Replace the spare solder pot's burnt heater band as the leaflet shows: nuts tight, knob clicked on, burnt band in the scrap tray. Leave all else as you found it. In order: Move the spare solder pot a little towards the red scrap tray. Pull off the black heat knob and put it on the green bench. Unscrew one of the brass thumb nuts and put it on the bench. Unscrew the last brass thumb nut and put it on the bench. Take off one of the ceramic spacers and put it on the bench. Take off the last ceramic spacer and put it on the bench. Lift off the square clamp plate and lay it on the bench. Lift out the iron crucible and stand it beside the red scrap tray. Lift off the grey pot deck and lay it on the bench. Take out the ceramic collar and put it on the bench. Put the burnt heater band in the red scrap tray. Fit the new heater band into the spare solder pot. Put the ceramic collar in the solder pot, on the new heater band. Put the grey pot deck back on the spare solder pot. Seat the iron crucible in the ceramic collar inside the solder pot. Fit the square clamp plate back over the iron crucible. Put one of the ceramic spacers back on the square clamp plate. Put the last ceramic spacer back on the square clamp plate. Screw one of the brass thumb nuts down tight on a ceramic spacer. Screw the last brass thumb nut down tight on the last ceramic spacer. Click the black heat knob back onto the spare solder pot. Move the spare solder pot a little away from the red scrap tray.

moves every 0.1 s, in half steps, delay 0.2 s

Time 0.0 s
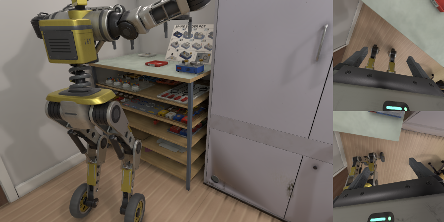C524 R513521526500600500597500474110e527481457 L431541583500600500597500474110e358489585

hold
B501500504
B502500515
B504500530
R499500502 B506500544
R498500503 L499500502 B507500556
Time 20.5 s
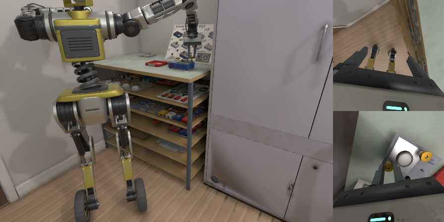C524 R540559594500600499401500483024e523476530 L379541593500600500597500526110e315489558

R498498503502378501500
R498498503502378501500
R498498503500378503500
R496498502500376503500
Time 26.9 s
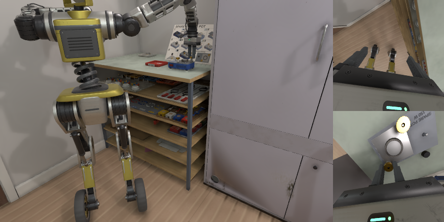C524 R540559594500600500429500571024e521472532 L378541593500600500597500526110e315489558

R499500502502380501500
R499500502502380501500
R499500502502378501500
R499500502500378503500
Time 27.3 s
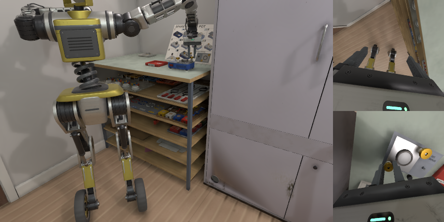C524 R540559594501600499400501490024e523476530 L378541593500600500597500526110e315489558

R498500503500378503500
R498500503500380503500e507522491
R498500503500380503500
R499500502500378503500
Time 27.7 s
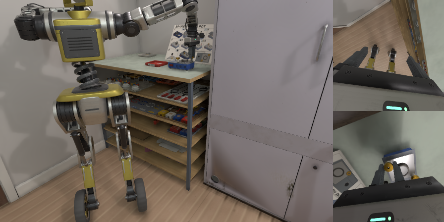C524 R540559594501600500445500416024e525479528 L378541592500600500597500526110e315489558

R499500502502378501500
R499500502502380501500
R499498502502380501500
R499498502502378501500
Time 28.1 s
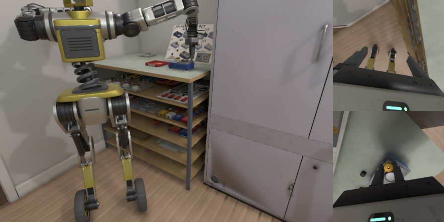C524 R540559594500600500519500402024e526482527 L378541593500600500597500526110e315489558

R499500502502386501500
R499500502502428501500
hold
R499500502502496501500
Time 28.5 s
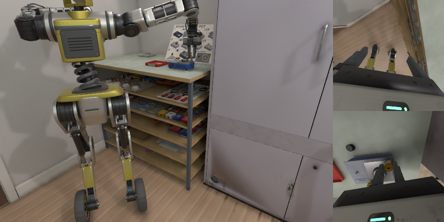C524 R540559594500600500590500457024e526484526 L378541593500600500597500526110e315489558

hold
R499500502500500500512
hold
hold
hold
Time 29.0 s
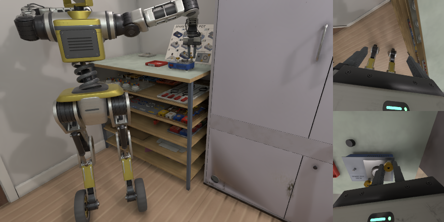C524 R540559594500600500592500462032e526485526 L378541592500600500597500526110e315489558

R501500498502508501500
R500500500500550500500
R498500499500594500500
R500500500500616500500e499496502
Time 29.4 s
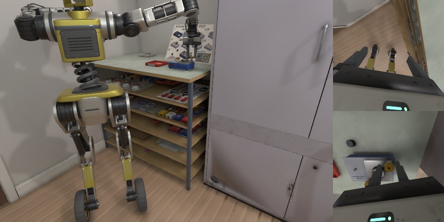C524 R540559594500600500592500460036e526485526 L378541593500600500597500526110e315489558

R500498500500620500500
R500500500500620500500
R500500500500620500500
R500500500499622502500
